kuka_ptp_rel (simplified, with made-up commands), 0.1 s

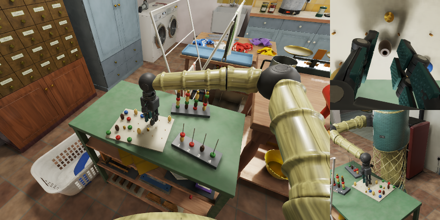R joints 94 20 76 94 93 77 -74, 739 75 60, 0 0 -100, 54 84 0, 31. Torso joints 626. Base. Head 0 43. Camera 133 0 681, 74 0 -68, 0 -100 0

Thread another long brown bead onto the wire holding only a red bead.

PTP_REL {A1 -0.29, A2 -0.09, A3 -0.21, A4 -0.20, A5 -0.25, A6 -0.29, A7 -0.06}
